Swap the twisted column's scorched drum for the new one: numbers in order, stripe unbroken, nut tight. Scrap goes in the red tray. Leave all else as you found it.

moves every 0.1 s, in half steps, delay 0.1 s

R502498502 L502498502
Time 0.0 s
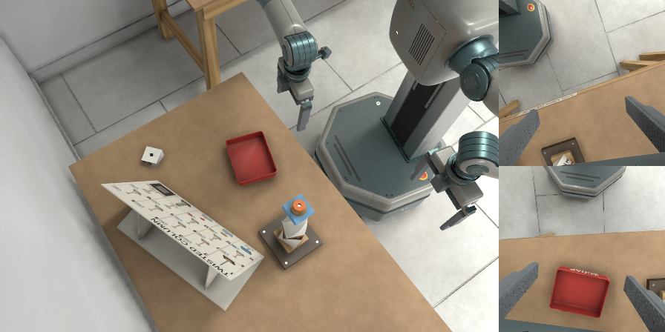C565 R532787430500600500537500407128e515730513 L613767351500600500538500407128e695716340

B503502500
B511508501
B522516502
B533523502
B541530503
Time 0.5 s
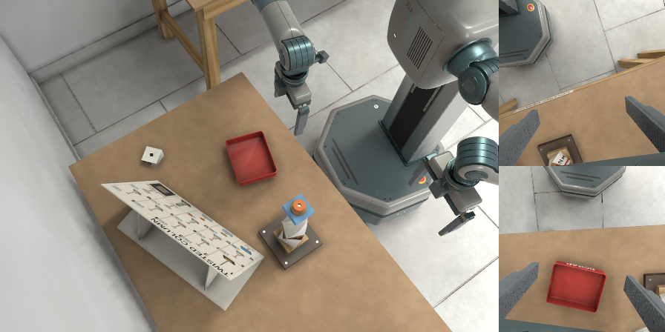C565 R527786421500600500538500407128e510731503 L608767343500600500538500407128e690716331

B547534503
B551537503
B552537504
B551537504
B547534503
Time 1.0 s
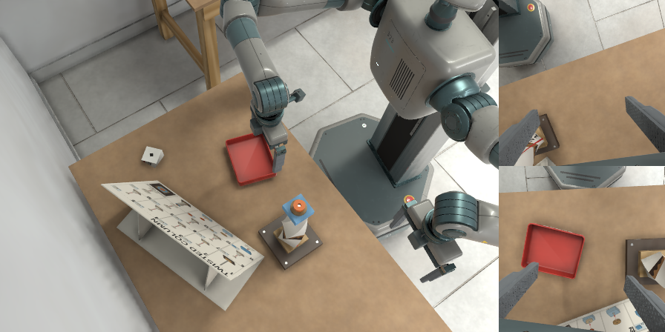C565 R512787395500600500539500408128e496730480 L594768317500600500539500408128e679717310

B540529502
B531522502
B521515502
B510507501
hold
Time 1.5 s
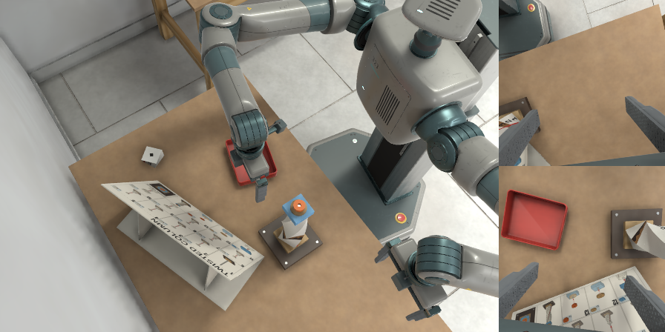C565 R502787376500600501540500408128e483730459 L584768299500600500540500408128e668716290

hold
B500500500
L496502497
L491504495501500504500
L486504498501500508500
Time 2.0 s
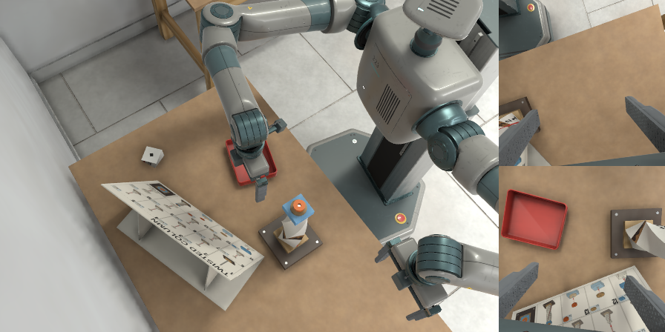C565 R502787376500600500540500408128e483731458 L584768299500600500540500408128e667717289

L478504499500502512500e502508498
L470508495500502516500e502504500
L461510492499504520500e504508499
L451512487498504524500e505520495
L444512485500506528500e505528493
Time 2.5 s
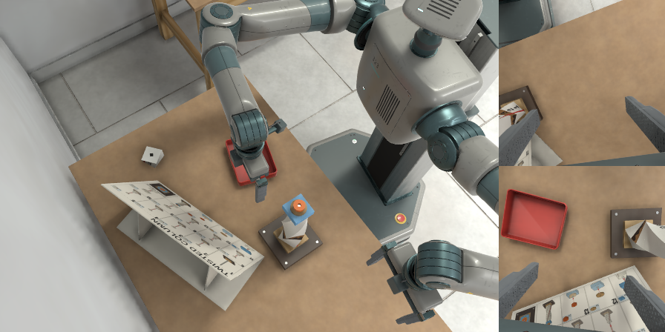C565 R502786376500600500540500408128e483730458 L577770297489599500538505408128e668719289

L434512482499506532500e505530493
L426510481499508536500e505530493
L418506479496508540500e505532493
L412502478493510543500e505538491
L407498476493510547500e503544490
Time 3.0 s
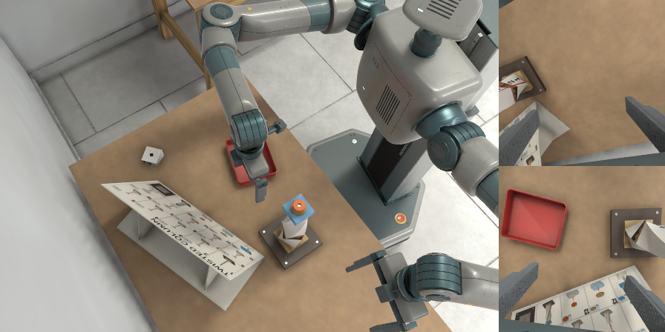C565 R502787376500600500540500408128e483730458 L564772294468595501532512406128e669723288

L403490475490512551500e503546490
L399484474490514553500e502554488
L396476478487514557500e498552490
L394468480485516558500e496556487
L395458484483516560500e496558487
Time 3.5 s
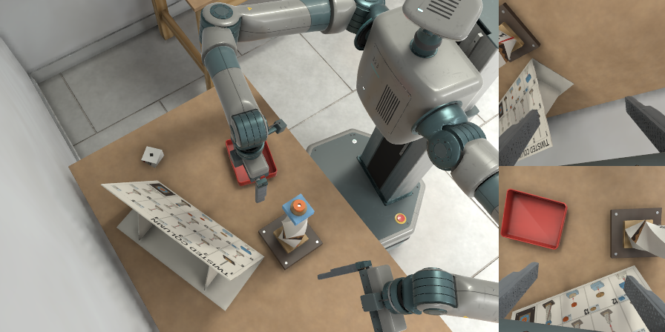C565 R502787376500600500540500408128e483730458 L544770288437578500518515403128e670732286

L396448490480518562500e490558486
L399440497476520565500e486556488
L404432504474520567500e484556487
L413424513473520569500e480556487
L423416525471522568500
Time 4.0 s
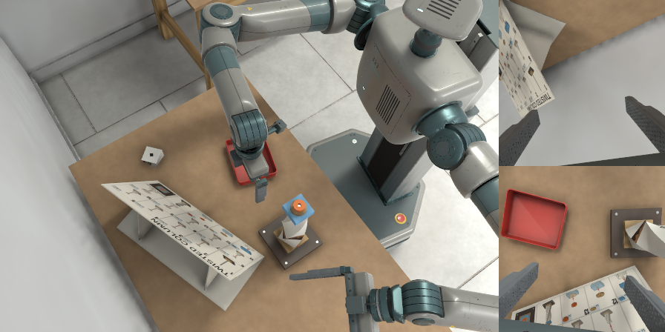C565 R502787376500600500540500408128e483730458 L522758286409541502499502400128e667745283

L434412536469522570500
L444408546469522570500e468558485
L457406556467522572500e462556486
L470404566465524571500e459552490
L483406574459522573500e455546487
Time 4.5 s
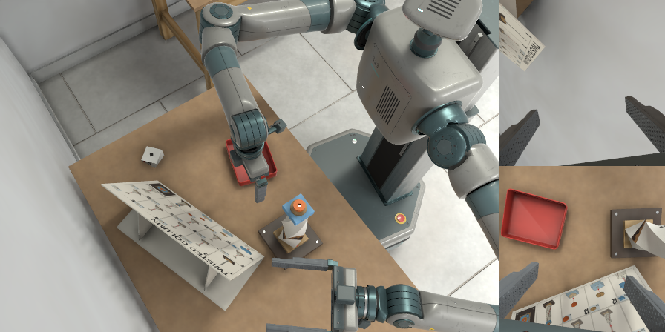C565 R502786376500600500540500408128e483730458 L511743293401500511489480403128e663753281

L498412581452522574500e453542489
L510418582442516576500e447542490
L522428584431512580500e447538490
L529446585419504583500e447528490
L535468586410498583500e443524491
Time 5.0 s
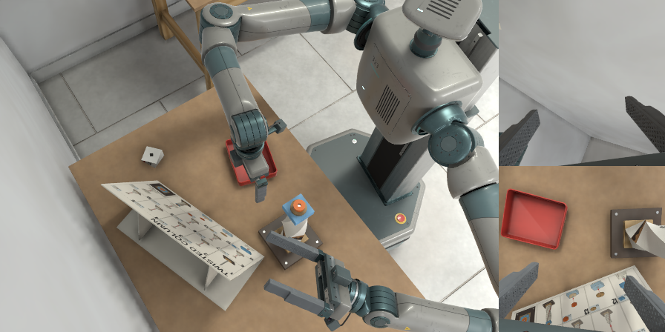C565 R502787376500600500540500408128e483730458 L511726308414460532498441420128e654761279

L538490585404492582500e447514492
L537510578403488580500e451508492
L535528572405488577500e455502493
L532544566408488573500e458498494
L531556561412490570500e462494494
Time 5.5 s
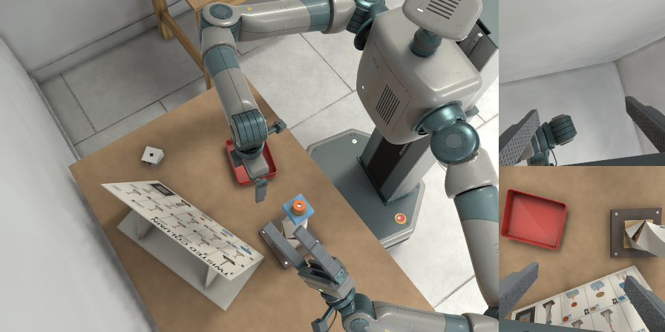C565 R502787376500600500540500408128e483730458 L519727325441449562549416478128e644764278

L530564555419494567500e464492495
L529570549424496563500e466490495
L530574543428500560500e464494497
L530578539433504556500e466494497
L530578531440508551500e468492497
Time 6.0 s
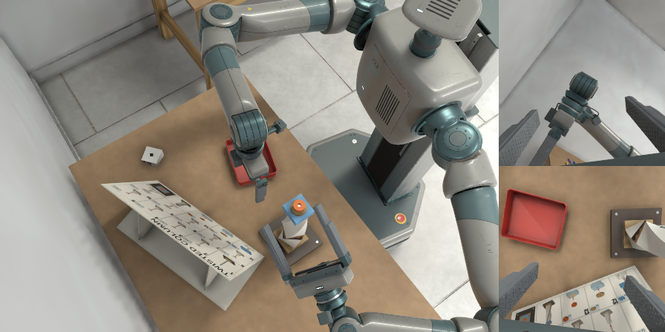C565 R502786376500600500540500408128e483730458 L524740333456463582579442516128e639762277

L531578525444510546500e470490497
L528574518449510543500e472490498
L528568514456512538500e480488497
L527562508460512534500e476488498
L525556506465512529500e478492499
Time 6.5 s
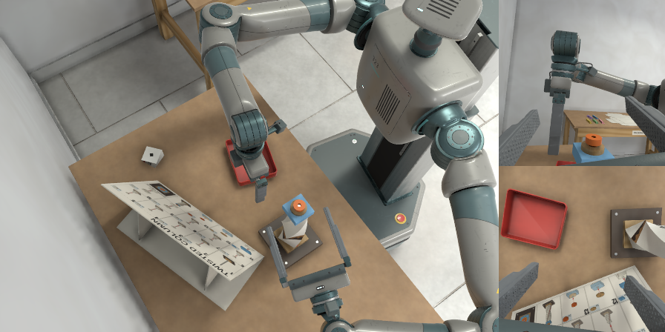C565 R502787376500600500540500408128e483730458 L530756337471484594594477525128e635760277

L522548503470512524500e480492499
L520542503475510518500e482494499
L514532500481508515500e488492498
L510522500486506512500
L508514501491504509500
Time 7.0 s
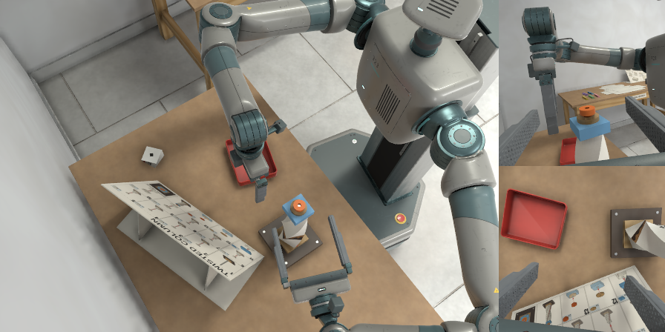C565 R502787376500600500540500408128e483730458 L534765337479497598598497521128e633758276

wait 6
L501496504
hold
hold
hold
R486506514501504496500 L500502526500500500460
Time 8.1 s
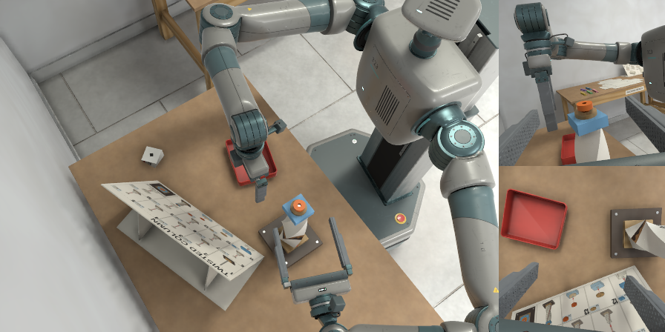C565 R502787376500600500540500408128e483731458 L534766337480500598598500520128e632758276

R465514529499510492500 L498506550498500500460
R438524547498522486500 L494506576498500500460
R416530562497530481500 L486502589498500500460
R398534573498542475500 L477500582500500500465
R389536580496550471500 L471500568
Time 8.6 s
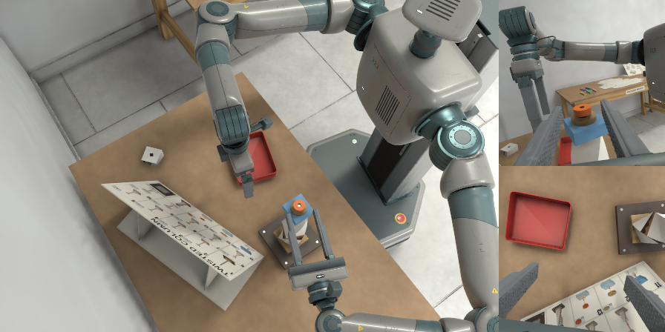C565 R492790383508600499528497404128e479737470 L533767348480500598598500520036e630759276

R384536581495556469500 L472500566
R385538579493560469500 L474498577e457502502
R387538576492562471500 L473498587
R388538572492564472500 L477500585
R390540568492566474500 L500500567
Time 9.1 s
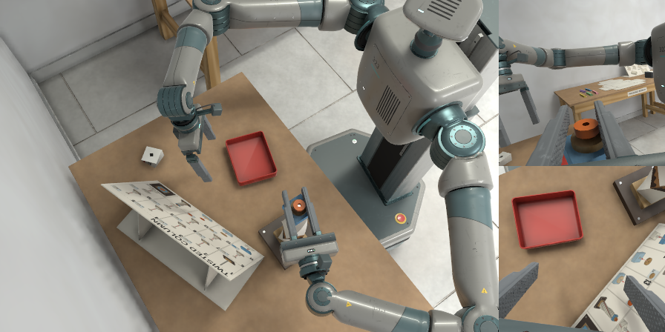C565 R471797396526596489492491401128e475746485 L529767361481500598598500519038e624759276

R395540567489566476500 L523500538
R397542563489566478500 L535500499
R399542563489566478500e504540565 L533496467
R400542562489566480500e505538557 L527496439
R398546561489568482500e508540556 L528496425
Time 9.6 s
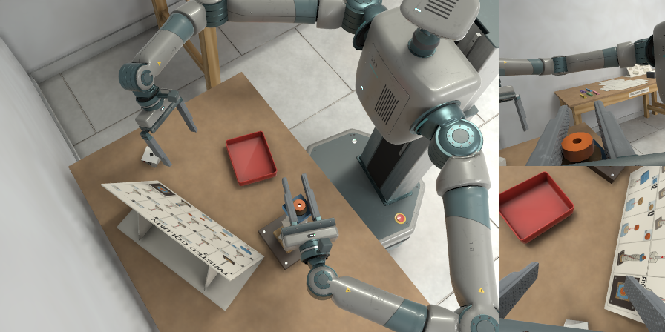C565 R449806410533589469447490416128e475755501 L530768367480500598598500520038e625760276

R396548561489568482500e511538550 L530496422
R393550565488568484500e509542544 L525496427
R386552568488568484500e511544534 L506496446
R384554567488568486500e507540523 L488496472
R386554568488562486500e507536509 L479498505
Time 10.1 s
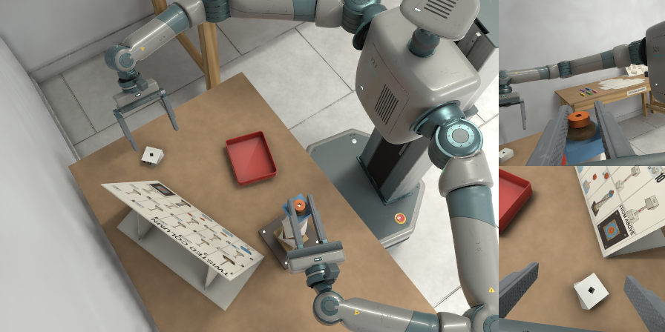C565 R428816422525582449414495450128e477762512 L533767353480500598598500520037e631759276

R393552563490556488500e505534497 L476498535
R411542553491544493500 L478500563
R433530540495532495500 L482498580
R460516526 L483498582
L485498575
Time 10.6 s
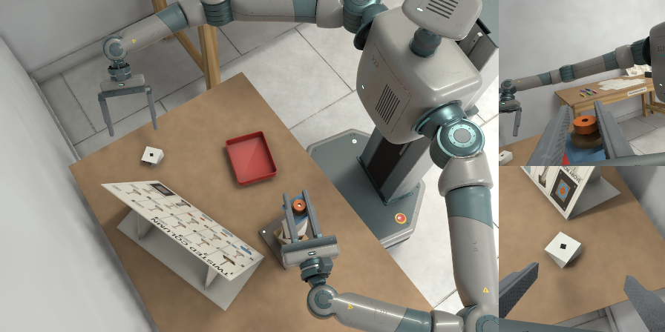C565 R408826434510576436401500484128e478769513 L530767359480500598598500520037e626759276

L490500551
L495500530
hold
hold
hold
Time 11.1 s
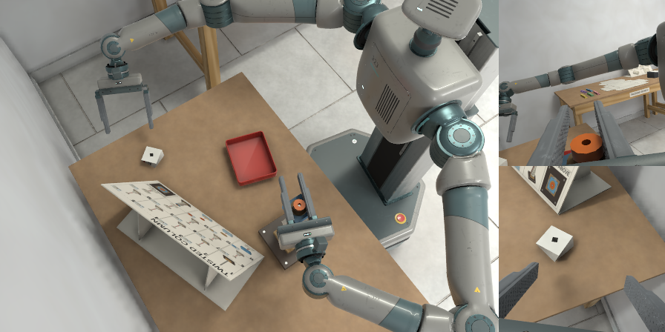C565 R405827435508576436401500487128e478769512 L528767369480500598598500520037e622760277

hold
hold
L500498502
R504496503
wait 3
R502498500
hold
R504496499500500500460 L502498502e490492500
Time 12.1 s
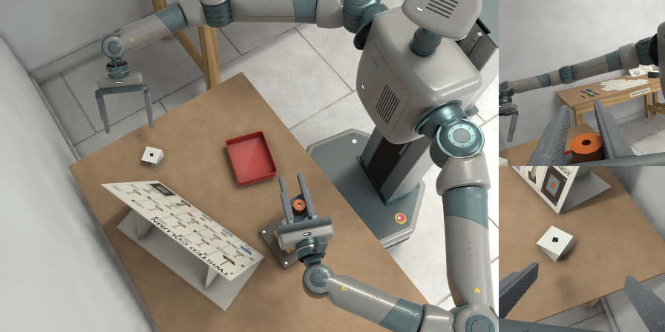C565 R405826436508576436401500487128e478769513 L527767369480500598598500520037e622761277

R518488489500500500460 L511498506e498490500
R538476477500498500460 L522498503e514496498
R560460463500496500462 L526498486e520500499
R579446449502494500500 L526498462e529498498
R595434436502494500500 L522498435
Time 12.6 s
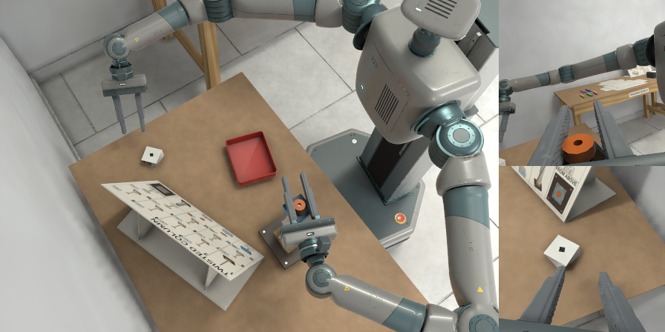C565 R412822430509577436401500486050e479767519 L530767367480500598598500520037e625759276

R604424427502492498500 L524498421
R613416422502492498500 L525498419
R613412420504492499500 L521498426
R616410419504492499500 L504498448
R616410419504492499500e490450474 L490498472
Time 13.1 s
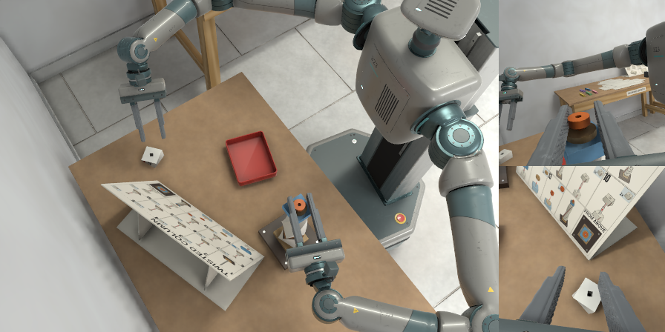C565 R431808416512578439402501482050e479762523 L533767354480500598598500520037e630759276

R616410419502490498500e490446470 L481500505
R613412420502492498500e490448462 L480500537
R613414422504492499500e489450452 L482498566
R615412421504494501500e490448446 L484498580
R615412421504494501500e491442438 L481498584
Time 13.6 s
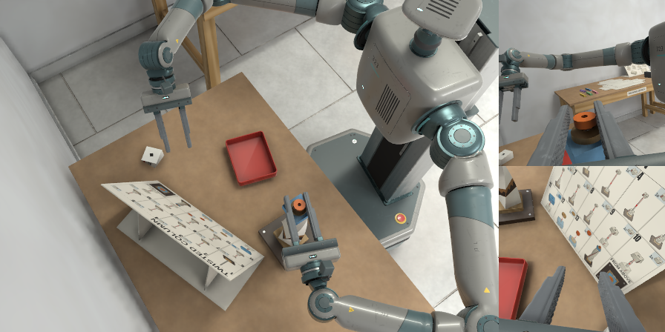C565 R454790399515580442403502477050e477751517 L530767357480500598598500520037e627759276

R615416421504494501500e494440434 L484500576
R615416423504494501500 L499498557
R617418423504496501500 L516498531
R621420423504496501500 L525498496
R623422422504496501500 L526498463
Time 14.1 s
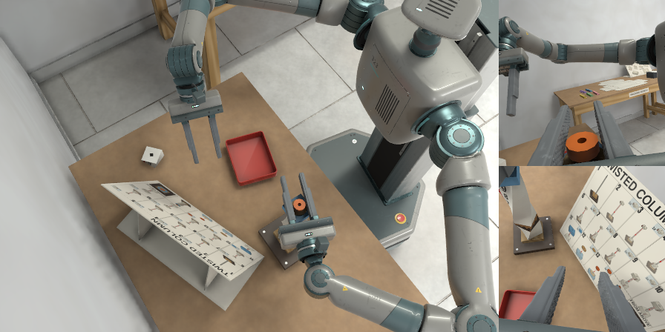C565 R477774383516582445404502474050e476738504 L529767369480500598598500520036e623760277

R625424422504498501500 L522498437e529488498
R625426422504498501500 L524498425e533492499
R627430422506500503500 L522498420e533492499
R629434423506500503500 L519498428e524496500
R633440423506502503500 L506498448
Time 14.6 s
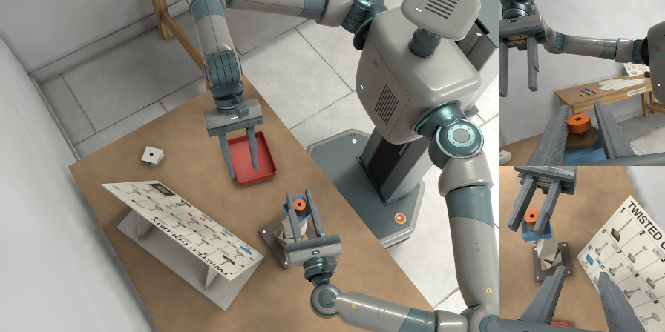C565 R501759367516584448404502473050e479724486 L532767356480500598598500520037e629759276

R633448425506504503500 L490498474
R626462432506506503500 L480498509
R612476440506506503500e552440409 L480498539
R586498456506506503500 L481498568
R559512473504506503500 L481498582
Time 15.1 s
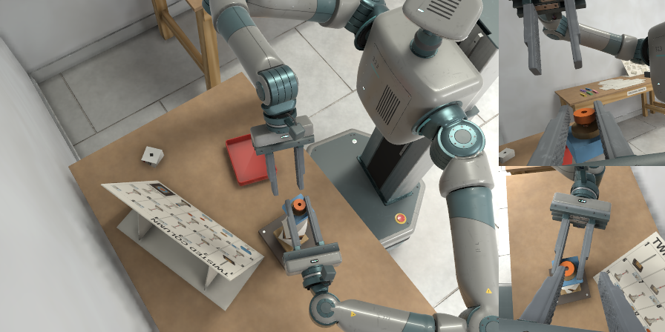C565 R528751351512587452403500476050e490707462 L530767356481500598598500519037e627759276

R532516487 L481498584
L486498577
L502498553
L516498529
L525498494e520494499
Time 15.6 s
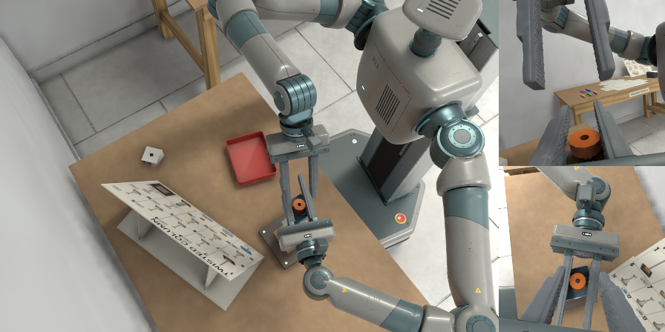C565 R531753349511588453402500478050e492706458 L529767369480500598598500520036e622760277

R504498503 L524498465e527488498
L522498439e531490499
L521498426
L522498422
L521498430
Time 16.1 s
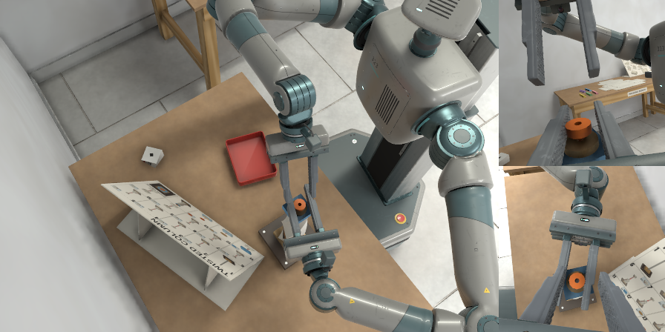C565 R531753349511588453402500478050e492705458 L532767359480500598598500520037e627759276

L509498457
L498498484
L494498501
hold
hold
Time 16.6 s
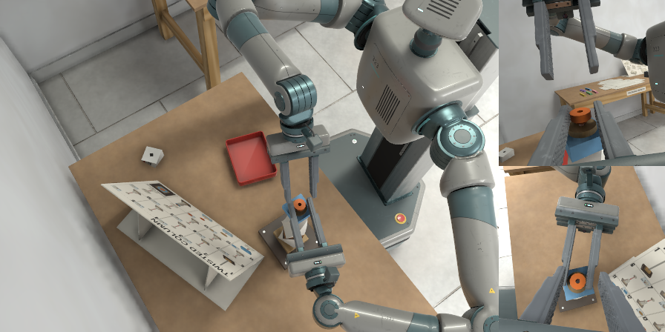C565 R532753349511588453402500478050e492705458 L532767352480500598598500520036e630759276

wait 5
R501498504
hold
hold
R501498504500500500494 L501498504500500500540
L501498504500500500540
L501498504500500500540
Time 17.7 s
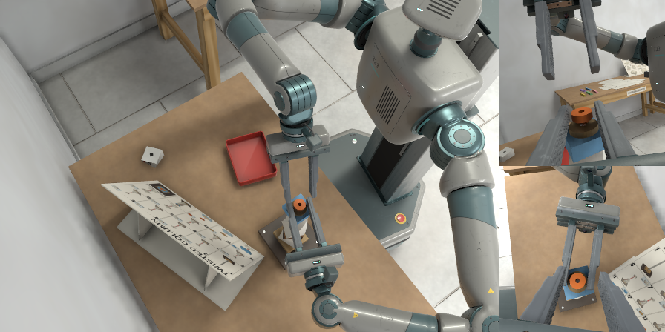C565 R532753349511588453402500478045e492705458 L532767352480500598598500520054e629759276

L502498502500500500528
hold
hold
L500504502
L499516504
R501508504 L499536506498498500500
